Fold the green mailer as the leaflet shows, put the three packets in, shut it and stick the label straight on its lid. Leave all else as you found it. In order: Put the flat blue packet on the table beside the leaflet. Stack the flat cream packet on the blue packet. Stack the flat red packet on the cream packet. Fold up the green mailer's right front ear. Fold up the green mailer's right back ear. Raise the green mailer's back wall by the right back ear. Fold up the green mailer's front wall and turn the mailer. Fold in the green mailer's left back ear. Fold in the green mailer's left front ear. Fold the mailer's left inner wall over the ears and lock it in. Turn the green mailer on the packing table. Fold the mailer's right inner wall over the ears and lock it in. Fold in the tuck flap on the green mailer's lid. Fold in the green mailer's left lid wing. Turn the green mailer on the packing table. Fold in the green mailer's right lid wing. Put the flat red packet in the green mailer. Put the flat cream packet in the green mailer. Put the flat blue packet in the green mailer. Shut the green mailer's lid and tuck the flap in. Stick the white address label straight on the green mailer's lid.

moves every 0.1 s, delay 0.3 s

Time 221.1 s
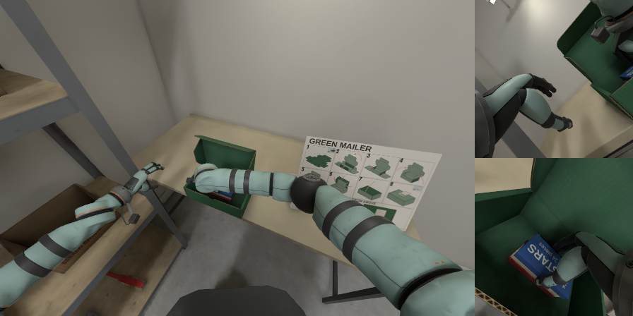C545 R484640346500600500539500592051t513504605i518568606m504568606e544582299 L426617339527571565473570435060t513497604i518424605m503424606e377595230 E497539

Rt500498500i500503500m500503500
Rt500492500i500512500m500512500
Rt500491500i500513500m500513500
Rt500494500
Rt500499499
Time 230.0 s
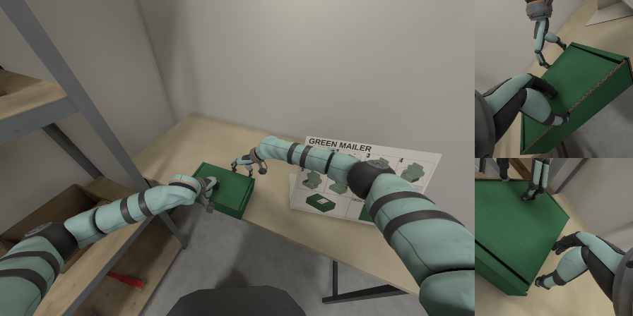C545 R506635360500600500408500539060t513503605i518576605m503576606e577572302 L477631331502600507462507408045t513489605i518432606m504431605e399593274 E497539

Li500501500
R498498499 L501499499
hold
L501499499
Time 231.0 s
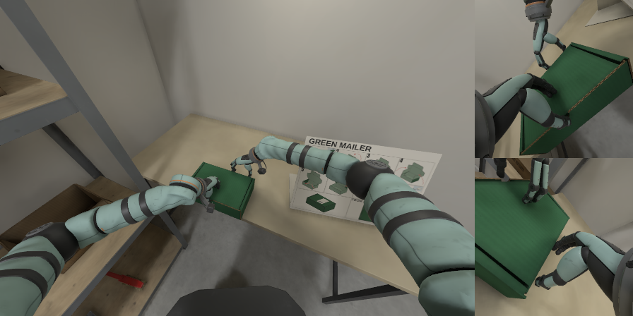C545 R505635360500600500408500539060t513503605i518576605m503576606e576572302 L477631331502600507462507408053t512493605i518429605m503427605e400593274 E497539

hold
Lm500502500
R500498499 Li500499500m500502500
hold
R501492500t500503500i500495500m500496500 L500495499t500502500i499497501m501500500
R504472504t500508500i500490500m500491500 L500482499
R508455507501500501500t500511500i500487500m500488500 L499473501t500497500i500506500m500504500
R513451507504502506500t500511500i500493500m500489500 L495480506i500505500m500505500
R518453507507504511500t500504500i500495500m500494500 L491491511
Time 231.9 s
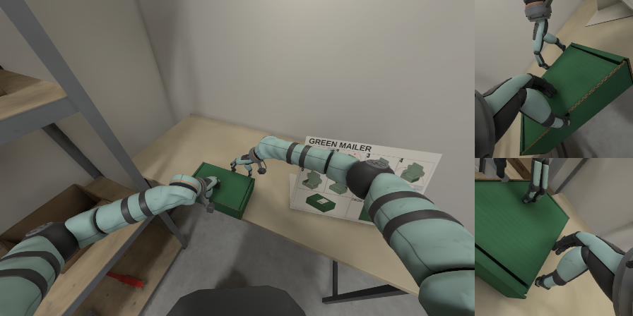C545 R505634360500600500408500539060t513503605i518575605m503576606e576572302 L477631331502600507462507408052t512493605i518428605m503428605e400593274 E497539

R524455506508504514500t500503500i500497500m500496500 L489495513t500497500i500503500m500503500
R528458505508504516500t500499500i500499500m500499500 L489495513t500496500i500503500m500502500
R530459504508505516500t500505499i500497500m500497499e534498481 L489495512
R531460504509505515500t500503500i500499500m500500499e531498481 L489495512t500501500i500501500
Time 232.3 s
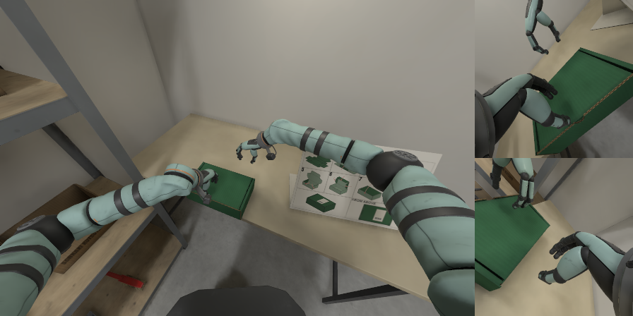C545 R511614364491599506409490541037t513514605i518564605m504563606e586564301 L475623334502600506462507408047t512491605i518432605m504432605e398588276 E497539

R530460504509505515500t500504499i500497499m500498499 L489495512t500499500i500502500m500501500
R529460504509505516500t500501500i500501500m500501500 L489495513i500501500
R529459504509505516500t500499500i500501500 L488495513
R530460505509505516500 L490496510i500499500
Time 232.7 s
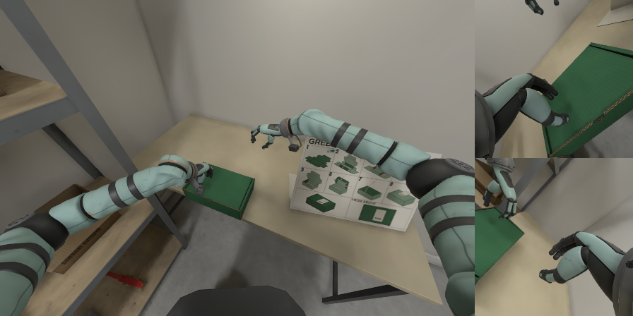C545 R523596367470593520418464544032t513517604i517561605m504561605e602562292 L470622340502600506461507408041t512488605i518434605m504434605e396585277 E497539

R529461505509504516500t500499500 L495497505
R529461505509505515500
R529460504509505515500 L499499499
R526465503508504514500
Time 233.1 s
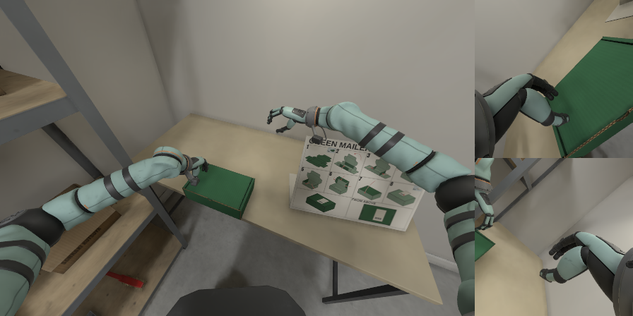C545 R535577369451580535433440543032t513517604i518562605m504561605e611565284 L465620346502600506461507408040t512487605i518435605m504435605e395583277 E497539

R514481502504503508500
hold
R499499500
R499499499501500500500
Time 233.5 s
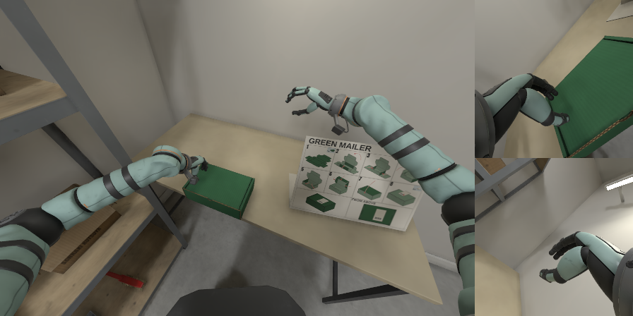C545 R547560372438562548451422538032t513517604i518562605m504562605e614571279 L464620346502600506462507408040t512487605i518434605m504435605e394583278 E497539

hold
hold
hold
hold
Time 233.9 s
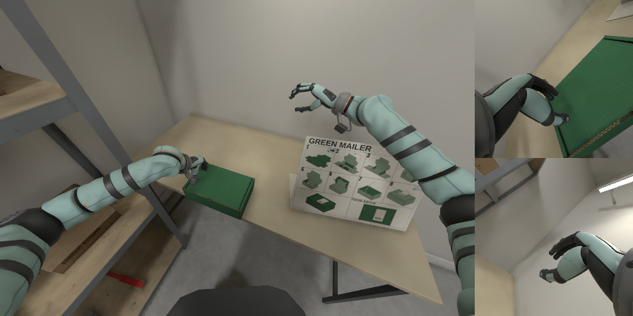C545 R548559373438560550453420537032t513517604i518562605m504562605e614571279 L464620346502600506462507408040t512487605i518434605m504435605e395583277 E497539

hold
R498498499 L499498498
hold
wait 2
B499496503
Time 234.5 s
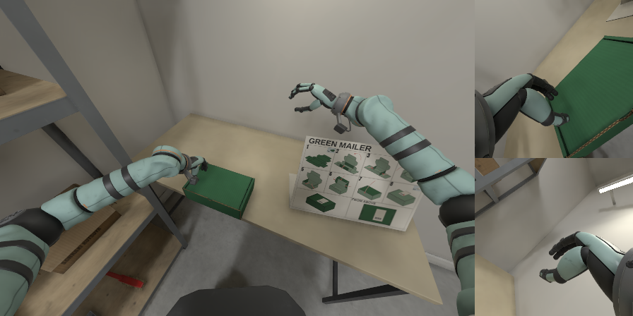C545 R548559373438560550453420537032t513517604i518562605m504562605e613571279 L464620346502600506462507408040t512487605i518434605m504435605e394583277 E497539

B497485508
B495472515
R507500498500500501500 B493461522
R509500498 B491452528
B490445532
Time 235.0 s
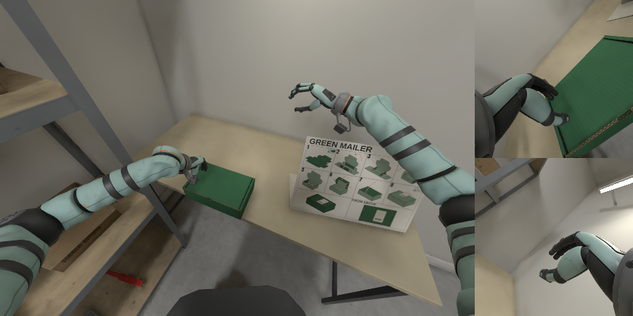C545 R548559372438561550452420537032t513517604i518562605m504562605e616571278 L465620346503600506462507408040t512487605i518434605m504435605e397583277 E497539

B490441534
B490441534
B490444532
B491449529
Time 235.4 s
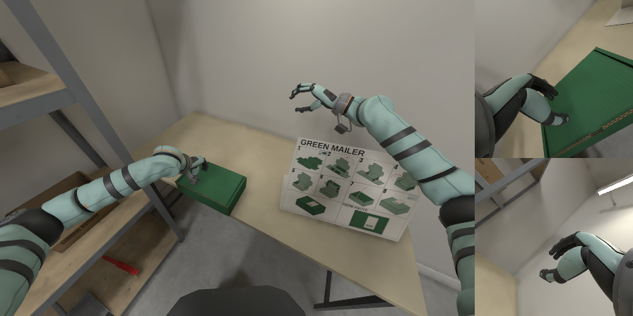C545 R548559373437560550453420537032t513517604i518562605m504562605e614572279 L465620346502600507461507408040t512487605i518434605m504435605e395583278 E497539

B492457524
B494468518
B496481511
B499493504
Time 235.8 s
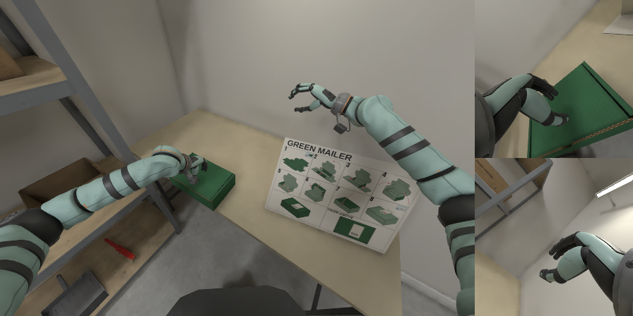C545 R548559373437560550453420537032t513517604i518562605m504562605e612572279 L464620346502600507462507408040t512487605i518434605m504435605e393583278 E497539

hold
hold
hold
hold
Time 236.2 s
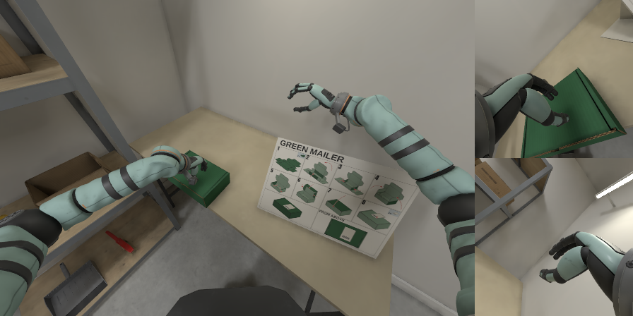C545 R547559373437560550453420537032t513517604i518562605m504562605e611571280 L463620346502600507462507408040t512487605i518434605m504435605e392583277 E497539

hold
hold
hold
R501499498 L498499500i500501500
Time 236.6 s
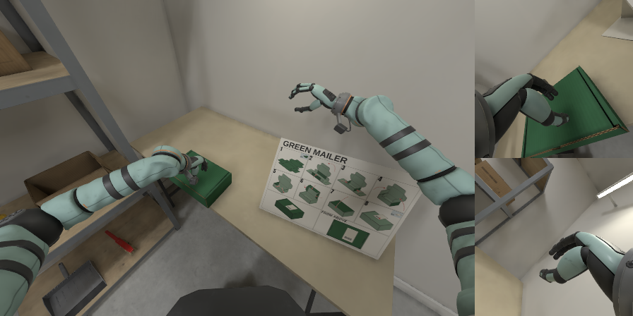C545 R548559372438560550453420537032t513517604i518562605m504562605e614571279 L464620346502600506462507408040t512487605i518434605m504435605e395583277 E497539

R519500490500503500500 L494499504499502500500t500494500i500506500m500505500
R538502482501506500500 L491499509498504501500t500490500i500510500
R546503478501506501500 L491499511498504501500t500495500i500505500m500505500
R547504478501506501500 L490499511498504501500t500495500i500505500m500505500
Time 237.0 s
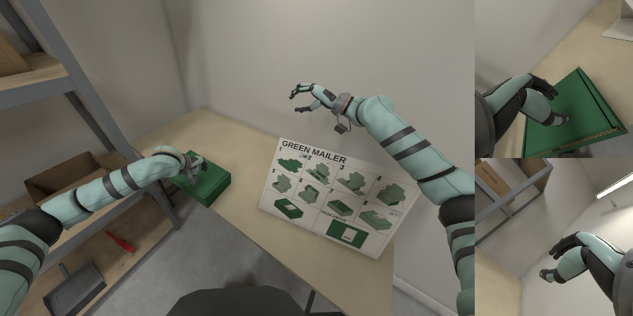C545 R549559372438560550453420537032t513517604i518562605m504562605e614572278 L464620346502600506462507408040t512487605i518434605m504435605e394583277 E497539

R546504479501507500500 L489499511498504501500t500497500i500503500m500505500
R544504480501507500500 L489500512499504502500t500495499m500501500
R544504480501506501500e508512471 L489500512499504501500t500498500m500502500
R546503480501506501500e503517474 L489500511498504501500
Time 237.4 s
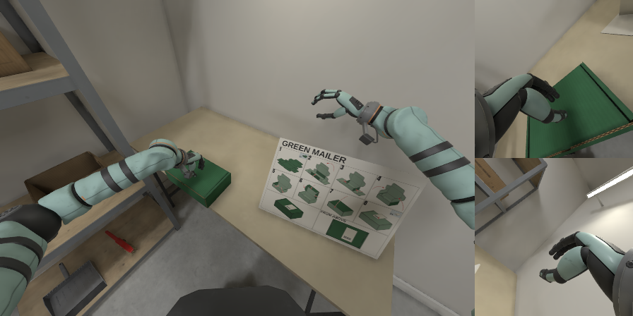C545 R567561364442559556457419541032t513517604i518562605m504562605e622574264 L460620351501600503456503410027t513480605i518442605m504440605e394580279 E497539

R546504479500507500500e502515475 L489499511498504501500
R546504479500507500500 L489499511498504501500
R546504479501507501500e499514480 L489500511498504502500
R546504479501507500500e498513482 L489500512498504502500
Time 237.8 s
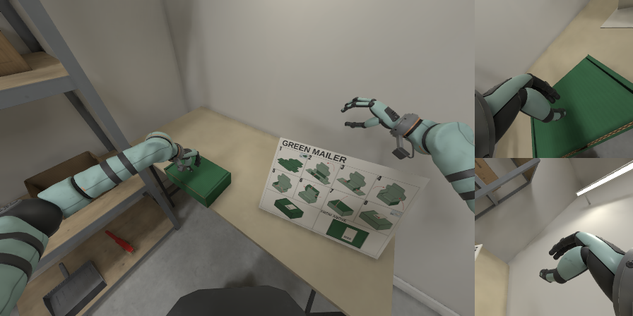C545 R588563356447558563462418544032t513517604i518562605m504562605e627579250 L455621356499600500450500413021t513477605i518445605m504443605e395578281 E497539

R546504480501507500500 L489500512498504501500
R545504480501506501500e497510488 L489500511498504501500
R545504479500507501500e497510490 L489500511499504501500
R545505479500507500500 L489500511499504501500
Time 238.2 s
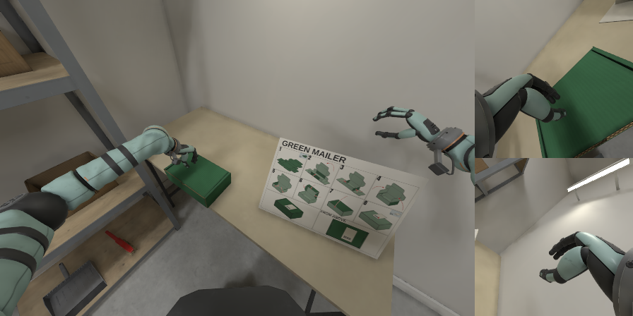C545 R609566347454557568467418547032t513517604i518562605m504562605e627584240 L451621362497600496445495417021t513477605i518445605m504444605e398576284 E497539

R544508478501507500500e496509495 L489499511498503502500
R541513477501507500500e494511494 L489499511498503502500
R533524476501507500500 L489500511498504501500
R523534475501507501500 L490500510499504501500
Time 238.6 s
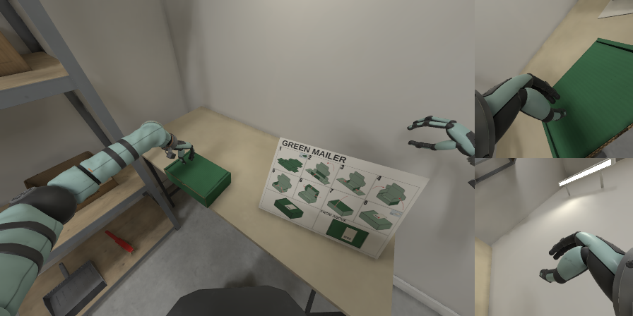C545 R630568338461556573473417549032t513517604i518562605m504562605e626587234 L446622367495600494439492421021t513477605i518445605m504444605e401575287 E497539

R514540475500507501500 L493499506499502501500
R507542476500507500500
R504543477501506500500
R504543477501506500500 L499499498501500500500
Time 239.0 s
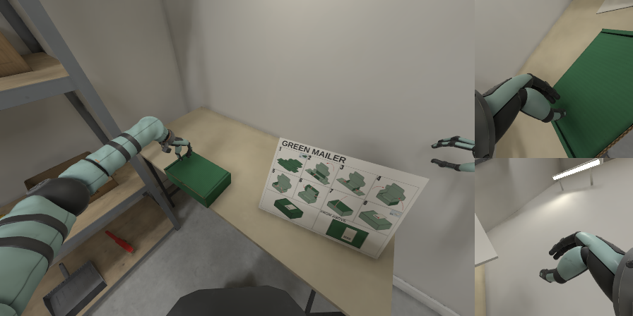C545 R645579328468554578479416550032t513517604i518562605m504562605e622594229 L441623373493599491435489425021t513477605i518445605m504444605e407573291 E497539

R505544477500506500500
R505544477500506500500
R505544479500504500500
R504543483500502500500
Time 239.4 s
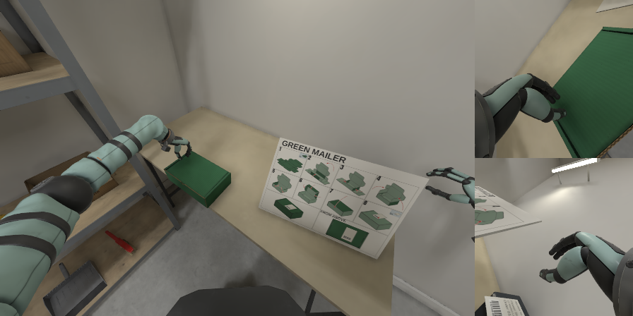C545 R648599318476553581484415551032t513517604i518562605m504562605e613605222 L441623374492599491435488425021t513477605i518445605m504444605e408573291 E497539

R500540499
R496536518
R492526534
R490516539e500498533
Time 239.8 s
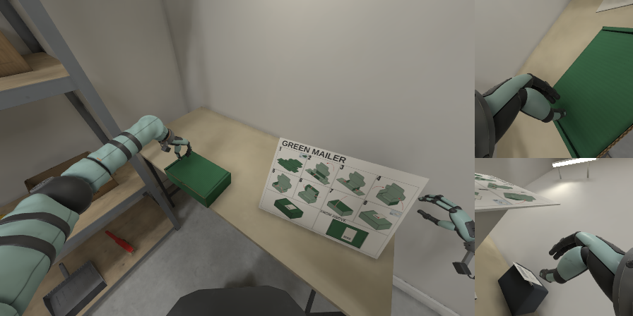C545 R651619309482553583488415551032t513517604i518562605m504562605e606612220 L441623374492599491435488425021t513477605i518445605m504444605e408573291 E497539

R493506525e501497520
Re501499506
R499498499
R499498498
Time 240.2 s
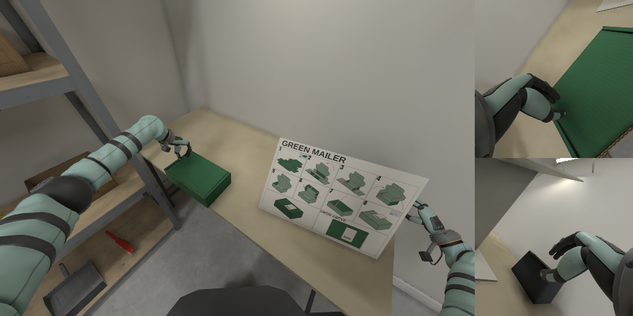C545 R648633322481553583488415551032t513517604i518562605m504562605e604613234 L441623374492599491435488425021t513477605i518445605m504444605e408573291 E497539

R499498500
R499498505
R498498510
R498498512
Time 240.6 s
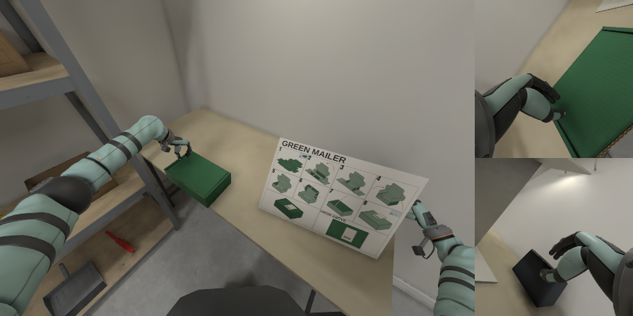C545 R648633324482553583488415552032t513517604i518562605m504562605e605613235 L441623373492599491435488425021t513477605i518445605m504444605e408573291 E497539

R498498512
R498497512
R498497511
R498498506
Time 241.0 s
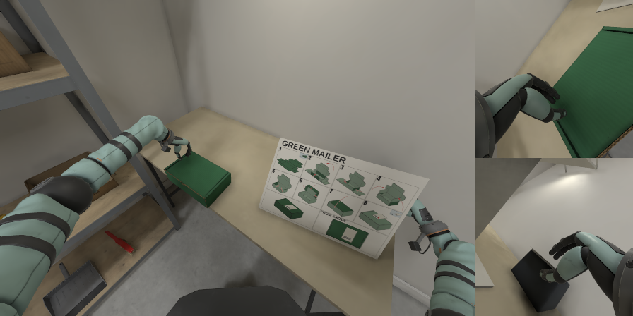C545 R647633328481553583488415552032t513517604i518562605m504562605e605612239 L441623373492599491435488425021t513477605i518445605m504444605e408573291 E497539

R499498501
hold
Rt500503500i500498500m500498500
Rt500505500i500496500m500496500
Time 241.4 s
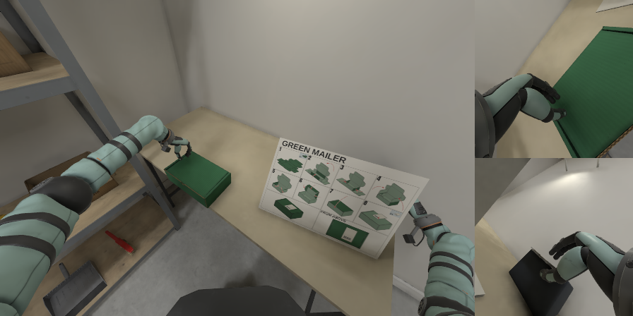C545 R647633333482553583488415552032t513517604i518562605m504562605e605611243 L441623373492599491435488425021t513477605i518445605m504444605e408573291 E497539

Rm500496500
Rt500504500i500496500m500496500
Rt500504500i500496500m500496500
Ri500496500m500496500
Rt500504500i500496500m500496500
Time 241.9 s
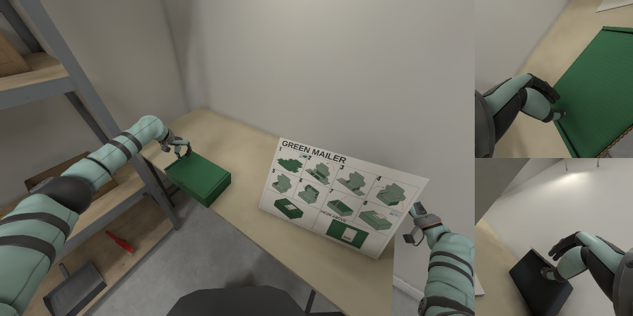C545 R647633333482553583488415552025t513521604i517558605m504558605e605611243 L441623373492599491435488425021t513477605i518445605m504444605e408573291 E497539

Ri500496500m500496500
Rt500503500i500496500m500496500
Rt500504500i500496500m500495500
Ri500496500m500495500
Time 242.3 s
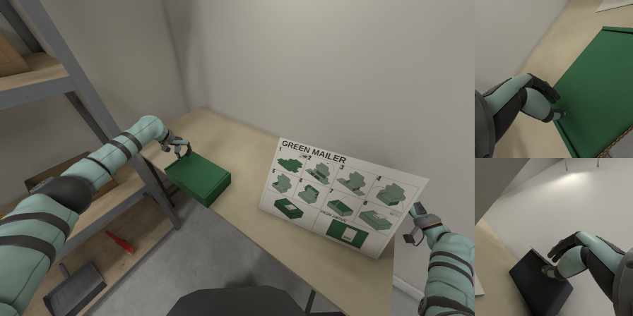C545 R647633333482553583488415552016t513525604i517554605m504554605e605611243 L441623373492599491435488425021t513477605i518445605m504444605e408573291 E497539

Rt500504500i500496500m500495500
Rt500504500i500496500m500495500
Rt500504500i500495500m500495500
Rt500501500i500495500m500500499
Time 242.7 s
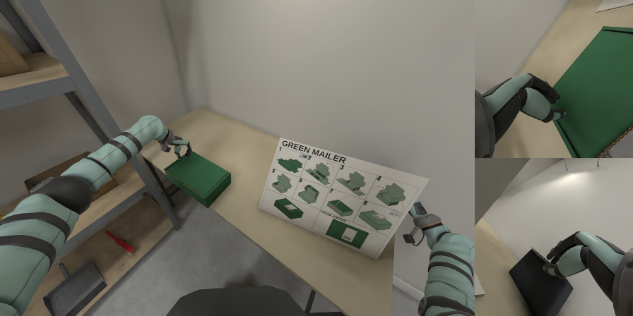C545 R647633333482553583488415552008t513529604i517549605m504548605e605611243 L441623373492599491435488425021t513477605i518445605m504444605e408573291 E497539

Rm500498499
Rt500505498i500498498m500497498
Rt501510496i500495497m500495498
Rt501513495i499493496m500494497
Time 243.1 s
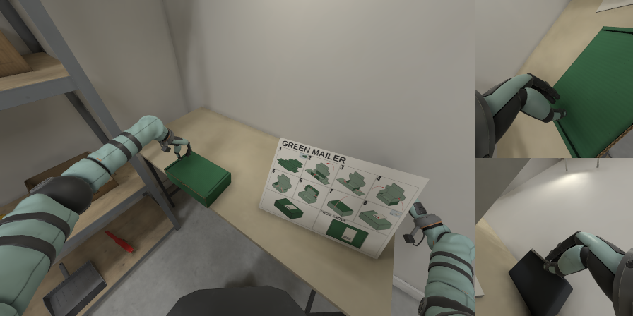C545 R647633333482553583488415552002t513531605i518545606m504547606e605611243 L441623374492599491435488425021t513477605i518445605m504444605e408573291 E497539

Rt501511496m500493497
hold
Rt501509497
hold
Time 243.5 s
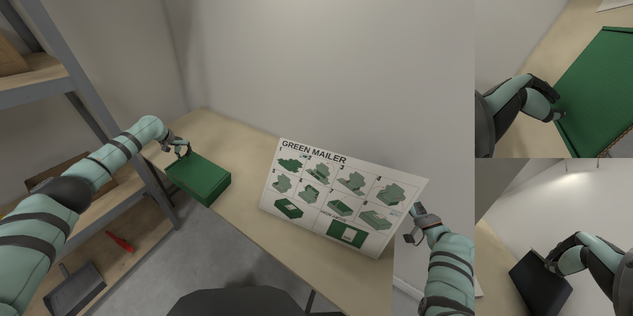C545 R647633333482553583488415552000t513534603i517543604m503547605e605611243 L441623374492599491435488425021t513477605i518445605m504444605e408573291 E497539

R500499499
R500493499
R500486499
R500481499
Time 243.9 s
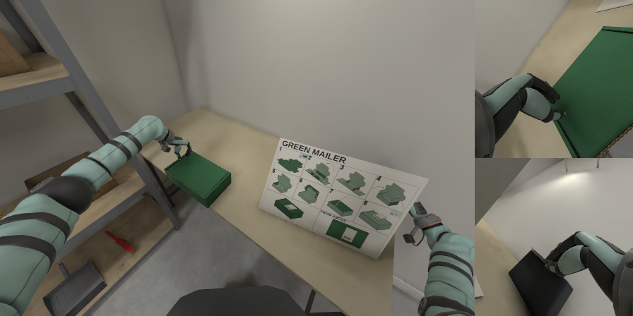C545 R647632333482553583488415552000t513534603i517543604m503547606e605611243 L441623374492599491435488425021t513477605i518445605m504444605e408573291 E497539

R499478499t501507497i500495498m501496498
R499472498t501508497i500494498m501496498
R500464498t501505499i500496499m501498499
R502461496
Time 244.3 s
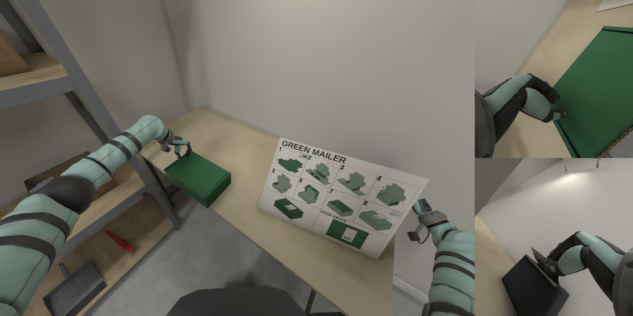C545 R647627333482553582488416552000t513535603i517543604m503544604e605611240 L441623373492599491435488425021t513477605i518445605m504444605e408573291 E497539

R506463494t501506498m500497499
R510464492e515488490
R511467490t500505498
R507480493
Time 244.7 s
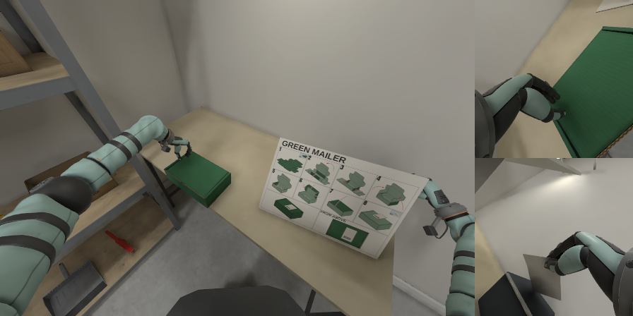C545 R648612332482554582488416552000t513534604i517544605m504544605e608610236 L441623373492599491435488425021t513477605i518445605m504444605e408573291 E497539

R501492497m500498499 L499498499
hold
hold
R493479505
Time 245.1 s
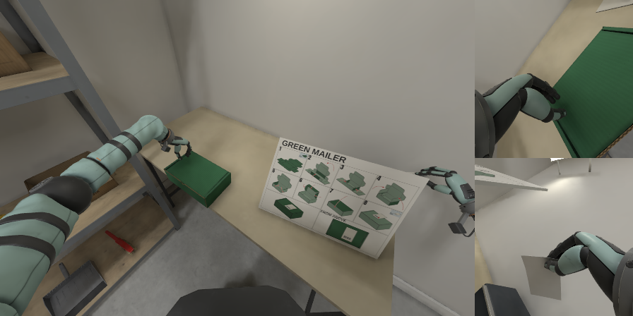C545 R652601329482553582488416552000t513534604i517544605m504543605e613605232 L441622373492599491435488425021t513477605i518445605m504444605e408573291 E497539

R486458511500499500500
R483452513496497499500
R481452514493495497500t501507498i500495498
R475457515491493496500t501509497i500494497m500497498
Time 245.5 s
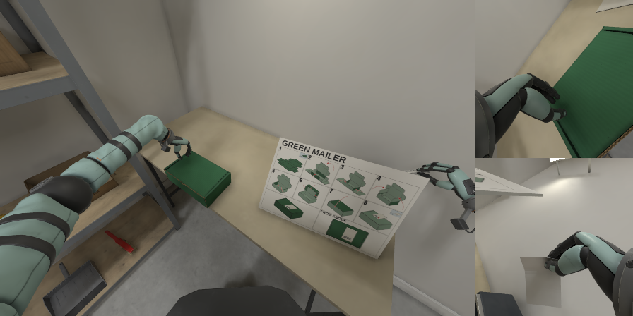C545 R650595331481554582488416552000t513534604i517544605m503543605e614604231 L441622373492599491435488425021t513477605i518445605m504444605e408573291 E497539

R469463516490493495500t501507498i500495498e522462505
R462473517490493495500t501508497e518464507
R456482517490493496500t501509496i500494497
R453487517491493496500i500493497
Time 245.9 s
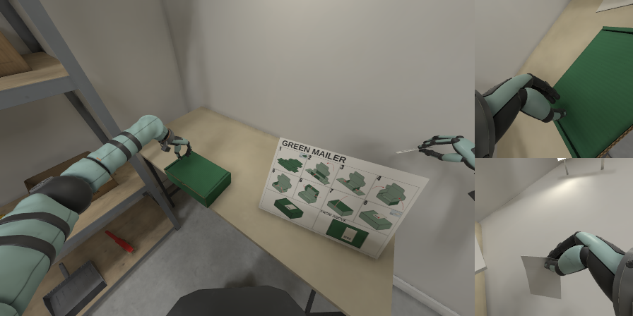C545 R640577338478564574479423560000t513534604i517543605m503543605e623592232 L441622373492599491435488425021t513477605i518445605m504444605e408573291 E497539

R452489517491492496500t501510496m501496498
R452490517490492496500
R452490517490493496500
R452490517490493496500
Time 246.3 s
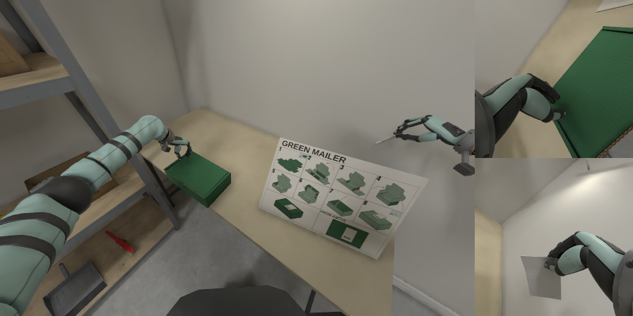C545 R621570346475576560467435569000t513535603i518543604m503543604e630578236 L441623374492599491435488425021t513477605i518445605m504444605e408573291 E497539

R452490517491493496500
R452490516493494497500
R452490516495496497500
R452490517
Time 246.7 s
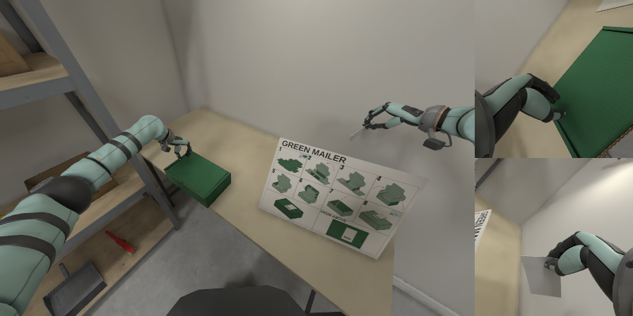C545 R600567354475586544456449574000t513535603i518543605m504543604e631564247 L441623373492599491435488425021t513477605i518445605m504444605e408573291 E497539

R451490516500499500500
R450490516502500501500
R450491516505502502500
R451491515506503503500
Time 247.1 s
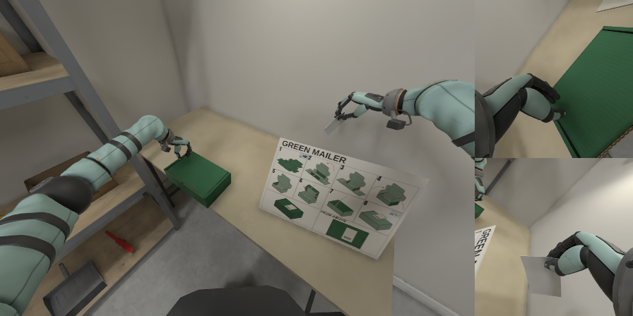C545 R579564362476590537451456575000t513535603i518543605m504543604e627558262 L441623373492599491435488425021t513477605i518445605m504444605e408573291 E497539

R451491515506503503500
R449494513507503503500
R449497509507503503500
R449503503507503503500
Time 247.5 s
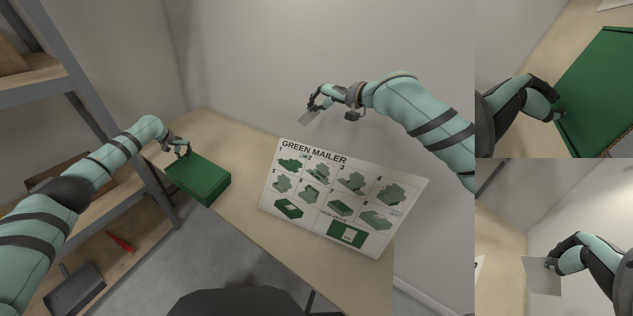C545 R558561369475587543455450574000t513535603i518543605m504543604e620559274 L441623373492599491435488425021t513477605i518445605m504444605e408573291 E497539

R451511497506503503500
R453516492506504503500t500508497i499495498
R455519488507504502500t500506499i499496499
R456520487507503503500t500506498
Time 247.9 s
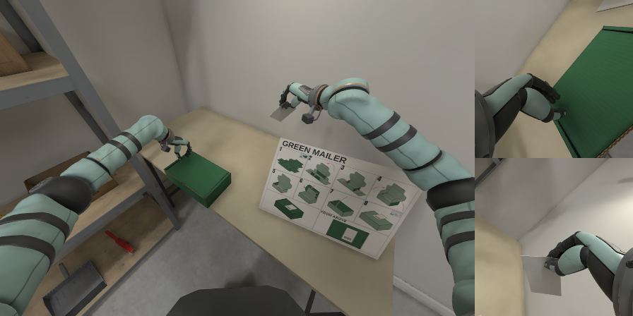C545 R536562373474581552461441571000t513535603i518543605m504543604e609566285 L441623373492599491435488425021t513477605i518445605m504444605e408573291 E497539

R456521487506503503500
R456521487506504502500i500495498m500497499
R456520487506504502500
R456521487506504503500
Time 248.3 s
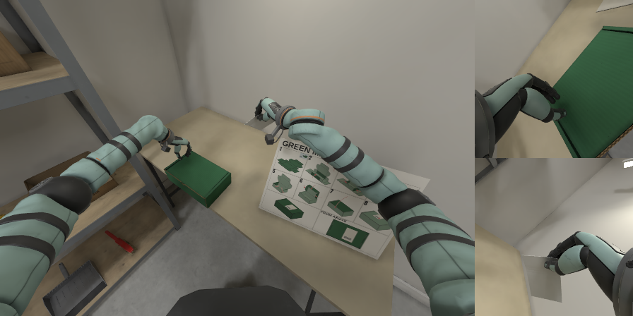C545 R516571369473575561467433567000t513535604i517544605m504543604e595582290 L441623373492599491435488425021t513477605i518445605m504444605e408573291 E497539

R456521487506504503500
R457520486506503502500
R457520486506503502500e462517489
R457521487507504503500e462514488
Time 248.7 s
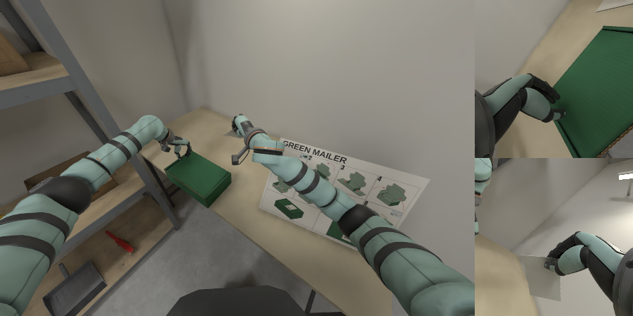C545 R496581364475568569474427563000t513534604i518543605m504543605e576598288 L441623373492599491435488425021t513477605i518445605m504444605e408573291 E497539

R458522488507504503500e461511487
R458522489506503503500e461507487
R458523490505503502500e462502490
R459526491504502502500t500508497e467493499
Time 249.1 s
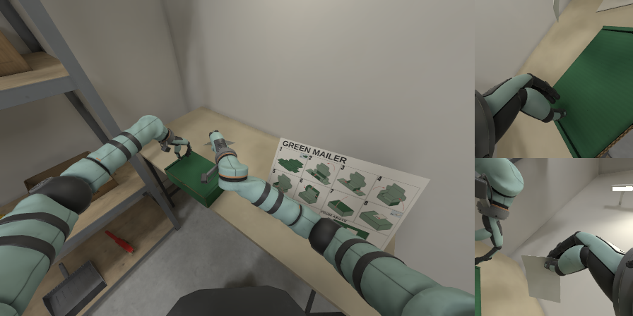C545 R476591359476560576481420557000t513534604i518543605m504543605e558606283 L441623373492599491435488425021t513477605i518445605m504444605e408573291 E497539

R463526492503501501500t501509497i499494498m500496498e472486507
R479520495t501511496i499493497e484488507
R496514498e496494504
R502512499500500501500t501509497i500494497e500497503
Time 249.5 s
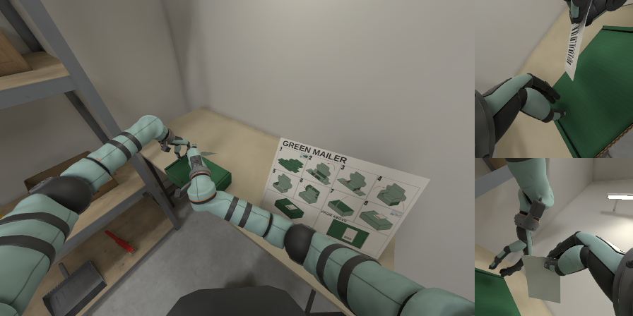C545 R457603355478554581485416552000t513534604i518543605m504543605e541607279 L441623373493599491435488425021t513477605i518445605m504444605e408573291 E497539

R503512499t500507498i500496498m500497498e500498503
R505511494499500502500e504500502
R507511489499500504500e508503500
R507512487499500505500i500495498e507506496
